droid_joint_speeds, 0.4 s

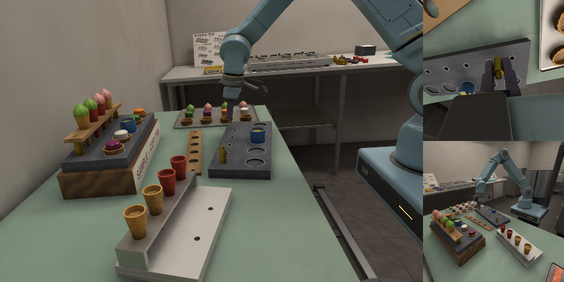R joints 51 36 35 108 -41 42 -2, 525 -215 932, 15 -2 -99, -15 -99 -1, 15. Torso joints 507. Base. Camera 531 637 1186, 6 -93 -37, -100 -3 -8

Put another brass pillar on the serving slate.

[0.15, -0.01, -0.02, 0.10, 0.02, -0.12, -0.07, 0.84, 0.000, 0.000, 0.000, 0.000]
